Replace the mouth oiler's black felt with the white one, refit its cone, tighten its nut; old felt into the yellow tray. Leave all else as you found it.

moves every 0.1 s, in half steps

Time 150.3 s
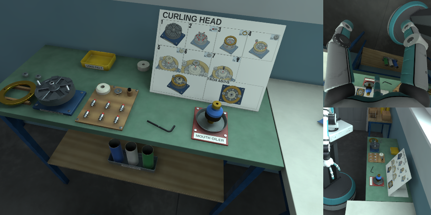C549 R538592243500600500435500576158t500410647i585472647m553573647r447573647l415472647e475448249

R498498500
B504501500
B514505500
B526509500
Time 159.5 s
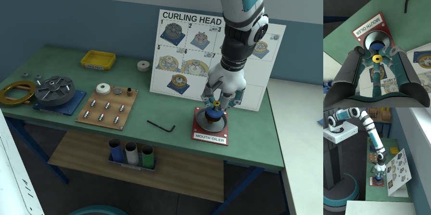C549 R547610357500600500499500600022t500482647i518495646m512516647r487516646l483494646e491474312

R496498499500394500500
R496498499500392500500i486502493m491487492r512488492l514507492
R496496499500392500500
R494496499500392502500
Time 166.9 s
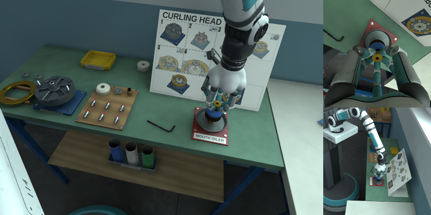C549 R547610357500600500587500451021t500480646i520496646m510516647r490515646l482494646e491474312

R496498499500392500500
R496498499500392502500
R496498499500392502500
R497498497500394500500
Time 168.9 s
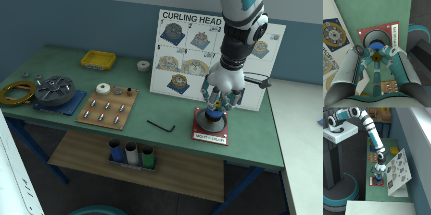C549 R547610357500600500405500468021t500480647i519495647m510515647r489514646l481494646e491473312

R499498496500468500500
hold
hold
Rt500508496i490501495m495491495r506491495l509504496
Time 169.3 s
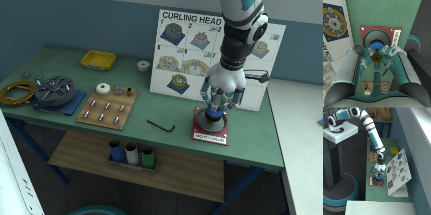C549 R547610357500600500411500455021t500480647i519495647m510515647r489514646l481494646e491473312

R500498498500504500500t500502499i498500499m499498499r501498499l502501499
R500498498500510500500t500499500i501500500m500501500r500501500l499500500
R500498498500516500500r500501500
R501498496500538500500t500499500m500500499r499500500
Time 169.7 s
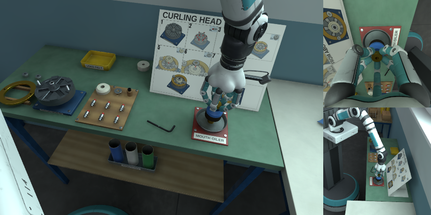C549 R547609357500600500407500464025t500478647i521494647m511516647r489516647l480494647e491473312

R499498496500562500500i501500500m500501500r499500500l499500500
R499498498500586500500t500497499i503499499m502503499r498502499l497498499
R500498498500600500500t500496499i504499500m502503500r497503499l496498499
R500498498500606500500t500497500i503499500r498502500
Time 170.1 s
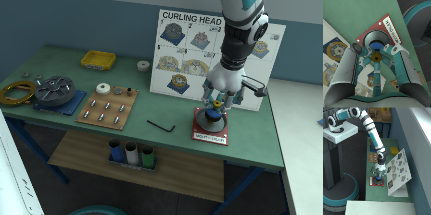C549 R547609357500600500404500528031t500474646i523494646m512519646r486518646l477493646e491473312

R499498498500606500500t500499500m502502500r498502500l499499500
R499498498500606498500t500501500i500499500
R499498498500608498500i500499500m502501500r499502501
R500498498500608500500r500501501l500500501
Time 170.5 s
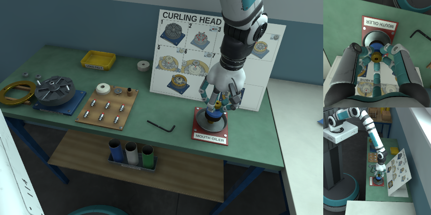C549 R547609357500600500453500588034t500475646i524493647m514520646r485520646l476492646e491473312

R500498498500608500500
R500498498500606500500
R499498498500606500500
R499498498500608500500
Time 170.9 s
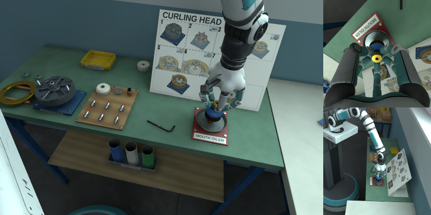C549 R547609357500600500530500595034t500475646i524492647m515520646r485520647l476492647e491473312

R499498498500608500500
R499498498500606500500
R500498498500606500500
R500500498500608500500
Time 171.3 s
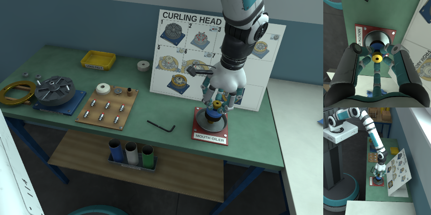C549 R547609357500600500589501545034t500475646i524492647m515520646r485520647l476492647e491474313

R499500496500608498500
R499498496500606498500
R499496498500606500500
R500498498500608500500
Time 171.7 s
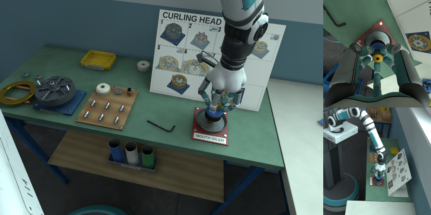C549 R547609357500600500595500468034t500475646i524492647m515520646r485520647l476492647e491473312

R500498498500608500500
R499498498500608500500
R499498498500606498500
R499498498500606498500
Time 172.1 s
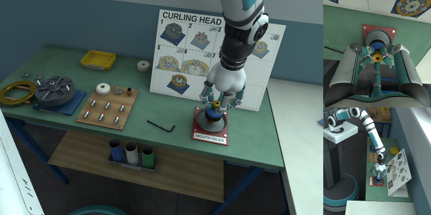C549 R547610357500600500543500410034t500475646i524492647m515520646r485520647l476492647e491474312

R499498498500608500500
R500498498500608500500
R500498498500606500500
R499498498500604498500
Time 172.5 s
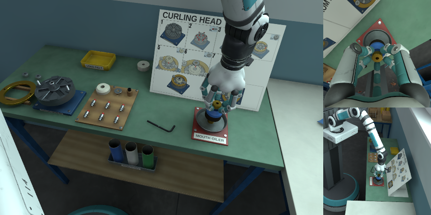C549 R547609357500600500466500406034t500475646i524492647m515520646r485520647l476492647e491474312

R499498498500576498500
R499498498500534500500
hold
hold
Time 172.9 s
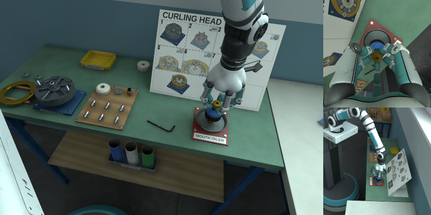C549 R547609357500600500444500417034t500475646i524492647m515520646r485520647l476492647e491473312

R500498498500496500500t500502500i498501500m499498500r502498500l503501500
R500498498500494500500t500504500i495501500m497496500r503496500l505502500
R499498498500490500500t500504500r503495500l505502500
R499498498500486500500t500504501i495501500m497496500r503495500l506502500
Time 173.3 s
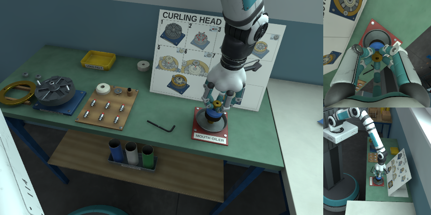C549 R547609357500600500447500415027t500478646i521493647m513518647r488517647l480493647e491474312

R499498498502478500500t500504500i499500500m497496500r503495500l506502500
R499498498502468500500t500499500m499498500r501499499l501501499
R499500496500464500500t500504497i492502496m497494496r505495496l507503496
R499500498500458500500t500509495i486504493m493490493r508490493l512505493
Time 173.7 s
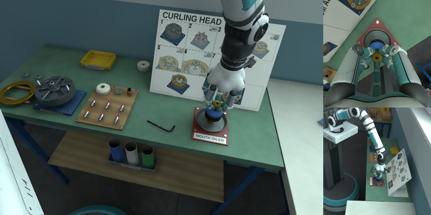C549 R547610357500600500470500405023t500479647i520493647m511516646r489514646l482494647e491473312

R500498498500434500500t500513494i483506491m492487492r510488492l516505491
R500498498500408500500r509488492
R499496498500396500500
R499496498502394500500t500510495m493487492
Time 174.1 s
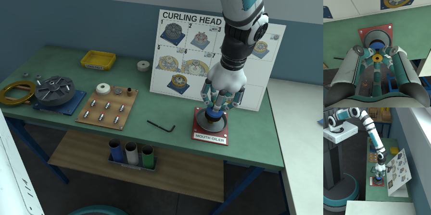C549 R547610357500600500536500407022t500480646i520494647m511516646r489514646l483495647e491474312

R499498498502392500500
R499496498500392500500
R498496500500394500500
R498498500500394500500
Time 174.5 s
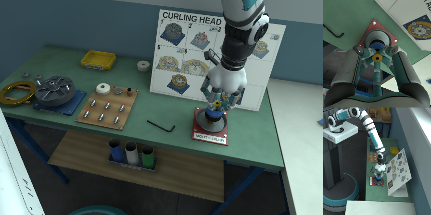C549 R547610357500600500592500460022t500480646i519494647m510516646r489514646l483495647e491473312

R498496500500392500500
R496496499500392500500
R496498499500392502500
R496498499500392502500i484504492m494485492l515503492
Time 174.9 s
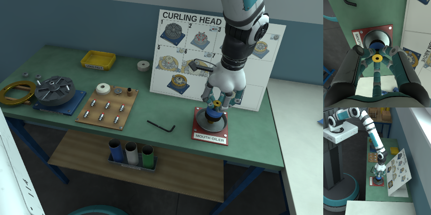C549 R547609357500600500592500538022t500480646i519494647m510516646r489514646l482495647e491473312

R497496497500394500500
R495496497500394500500
R495498497500392502500
R495498497500392502500
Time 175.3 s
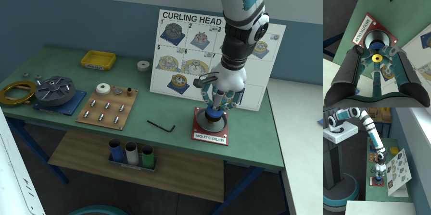C549 R547609357500600500538500593022t500480646i519494647m510516646r489514646l482495647e491473312

R495498497500394500500
R495498497500394500500
R495498495500392502500
R497498495500392502500
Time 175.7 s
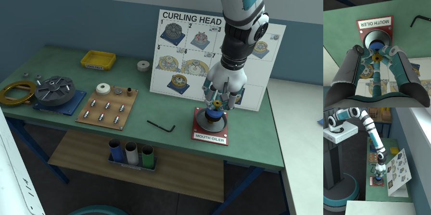C549 R547609358500600500460500592022t500480646i519494647m510516646r489514646l482495647e491473312

R497498495500394500500
R497498495500394500500
R497498495500392500500t500511494i484504491m495486492r510489492l516502491
R497498495500392500500
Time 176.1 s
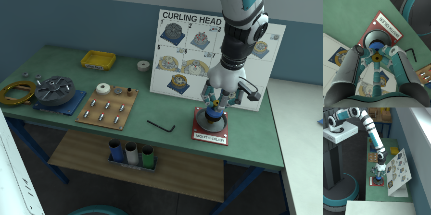C549 R547609358500600500407500536021t500480646i519494647m510515646r489514646l482494647e491473312

R497498495500392500500
R499496496500394500500
R499496496500394500500
R499498496500424500500
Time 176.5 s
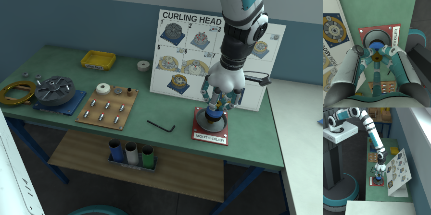C549 R547609357500600500408500461021t500480646i519493647m511515646r489514646l482494647e491473312

R499498496500468500500
hold
R501498496500500500500
Rt500510495i486505492m495488493r509491494l514503493
Rt500505498i493502497m498494497r504496497l506501497
R499498496500504500500t500499500i500499500m501500500r500499500l500499500
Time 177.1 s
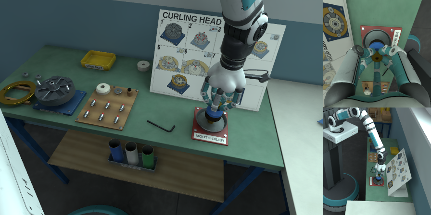C549 R547609357500600500411500455022t500479647i519493647m511515646r489514646l482494647e491473312

R499498496500508500500r499500500
R500498498500512500500t500499500i501500500m500501500r500501500l500500499
R500498498500532500500m500501500r500501500l500500499
R500498498500556500500t500499499i502500499m501502499r499502499l499499499
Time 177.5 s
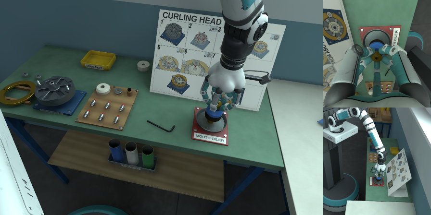C549 R547609357500600500406500466025t500477647i521492647m512516646r488516647l480494647e491473312

R501498496500578500500t500497499i504499499m502503499r498503499l497498499
R501498496500596500500i503499500m502502500r497503499l497498500
R499498498500606500500r498502500l498499500
R499498498500608500500m501501500l498500500
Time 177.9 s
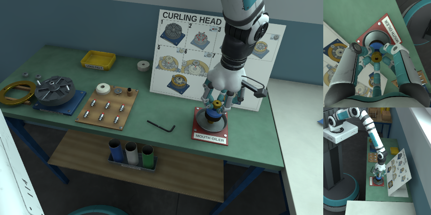C549 R547609357500600500405500532032t500475646i524491647m513519646r486518646l477492646e491473312

R499498498500606500500i500501500m501501501r499502501
R499498498500606500500
R499498498500608500500t500500501m501501501
R500498498500608500500
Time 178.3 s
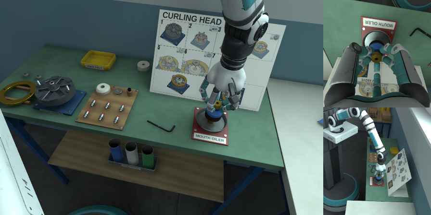C549 R547609357500600500457500590034t500474646i524492647m514520647r485520647l476492646e491473312

R500498498500606500500
R499498498500606500500
R499498498500608500500
R500498498500608500500
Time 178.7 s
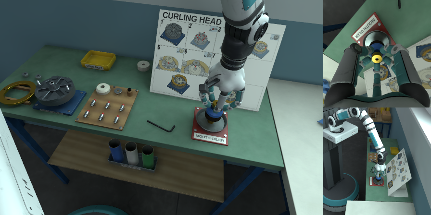C549 R547609357500600500525500597034t500474647i524492647m514520647r485520647l476492646e491473312

R500498498500606500500
R499498498500606500500
R499498498500608500500
R499498498500608500500
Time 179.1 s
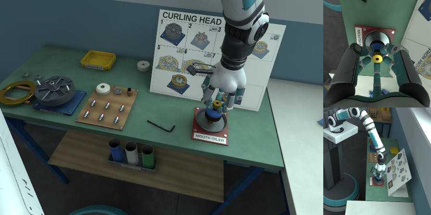C549 R547609357500600500586500550034t500474647i524492647m514520647r485520647l476492646e491473312

R500498498500606500500
R500498498500606500500
R499498496500608500500
R499498496500608500500
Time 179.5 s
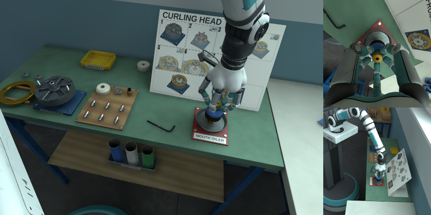C549 R547609357500600500596500473034t500474647i524492647m514520647r485520647l476492646e491473312

R499498498500606500500
R500498498500606500500
R499498498500608500500
R499498498499608498500
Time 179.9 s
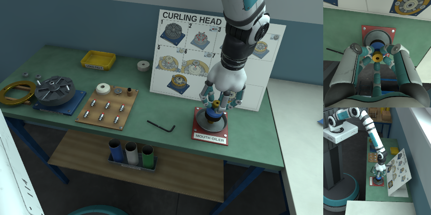C549 R547609357499600500539501408034t500474647i524492647m514520647r485520647l476492646e491473312

R499498498499606498500
R500498498500606500500
R500498498502608500500
R500498498500588500500
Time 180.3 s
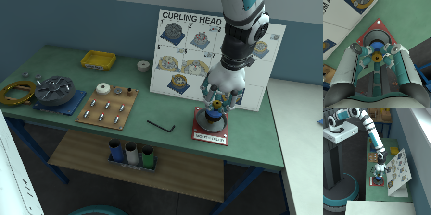C549 R547609357500600500462500408034t500474647i524492647m514520647r485520647l476492646e491473312

R499498498500546500500
hold
hold
hold
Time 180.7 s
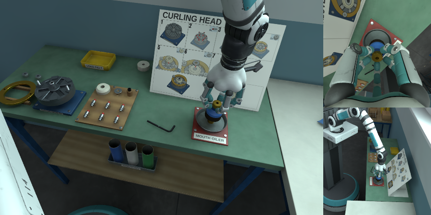C549 R547609357500600500444500417034t500474647i524492647m514520647r485520647l476492646e491473312

R500498498500496500500t500504500i496501500m498497500r502498500l502501501
R500498498500494500500t500506500i495502500m497496500r503496500l504501501
R499498498500490500500t500506500i495502500m497495500r503496500
R499498498500486500500t500506500i494502500m497495500r503496500l506502500
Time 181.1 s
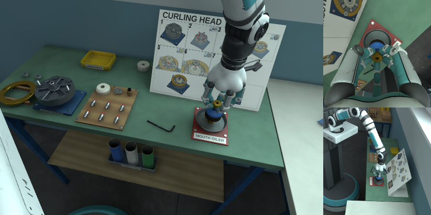C549 R547609357500600500447500415026t500479647i521493647m512517647r487517647l479493647e491473312

R499498498500478500500t500501499i499500499m499499499r503496499l506502499
R499500498500468500500r503495500l506502499
R499500498500464500500t500506497i493502497m496494497r503496498l505502497
R499498498500458500500t500511496i487504494m493489495r506493495l509503495
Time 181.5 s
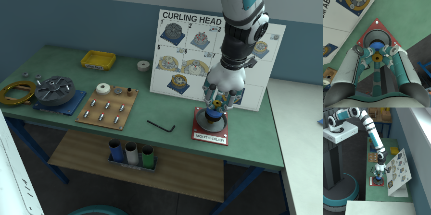C549 R547609357500600500466500406024t500479647i520494647m512517647r489515648l482494647e491473312

R499498498500434500500t500512496i485504494m492488494r507492494l510504494
R499498498502408500500t500511495r507492494
R499498496502396500500i486503493m493487493r507491494l511504494
R499498496500394500500t500512494i484504491m492485491r509489492l513504493
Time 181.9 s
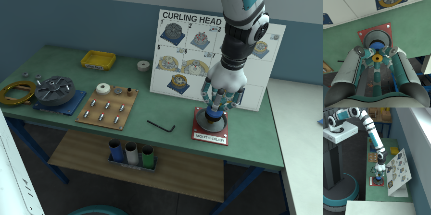C549 R547609357500600500527500404022t500481647i519495647m511517647r489515647l482494647e491473312

R499498498500392500500t500513493i482504490m491483490r510488491l514504492
R499498498500392500500
R499498498500394500500i483504491m492484491
R499498498500394502500
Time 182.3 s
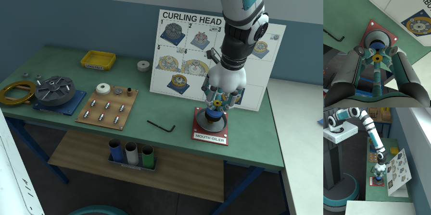C549 R547609357500600500587500451022t500481647i519495647m511517647r489515647l483495646e491473312

R499498498500392502500
R499498498500392500500
R497498497500392500500
R497498497500394500500
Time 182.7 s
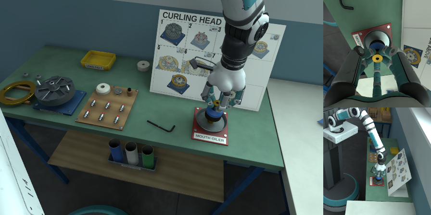C549 R547609357500600500596500529022t500481647i519495647m511517647r489515647l482495646e491473312

R497498497500394500500m492483490
R497498497500392500500
R497498497500392502500
R497498497500394502500
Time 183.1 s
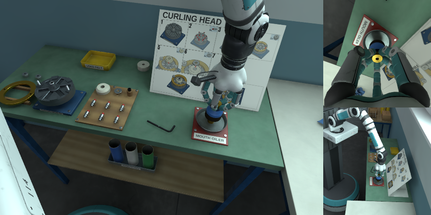C549 R547609357500600500547500588022t500481647i518495647m511517647r489515647l482495647e491473312

R497498497500394500500
R497498497500392500500
R497498497500392500500
R497498497500392500500m493483491r512488491
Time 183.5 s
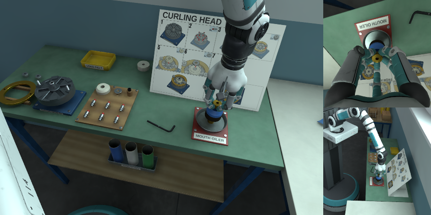C549 R547609357500600500479500598022t500481647i518495647m510516647r488515647l482495647e491473312

R497498497500392500500
R497498497500394500500
R497498497500394500500
R497498497500392500500
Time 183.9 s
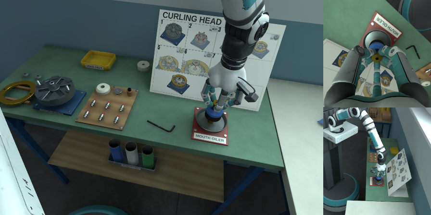C549 R547609357500600500411500545022t500481647i518494647m511516647r489515646l482495647e491473312

R497498497500392500500
R497498495500394500500
R499498496500394500500i484506491l515503492
R499498498500424500500
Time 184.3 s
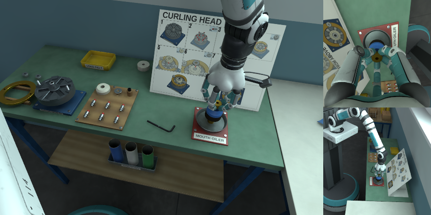C549 R547609357500600500405500468022t500480647i518494647m511515647r489515646l482494647e491473312

R499498498500466500500
hold
hold
R499498496500504500500t500512494i485506492m493485492r510490492l514503493
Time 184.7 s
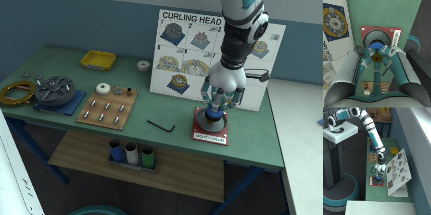C549 R547609357500600500411500454022t500480647i518494647m511515647r489515646l482494647e491473312

R499498496500506500500t500505498i493503497m497493497r504495497l506501497
R499498498500510500500t500499500i501500500m500501500r499500500l500499500
R499498496502516500500l499500500
R499498496502538500500m500501500r500501500
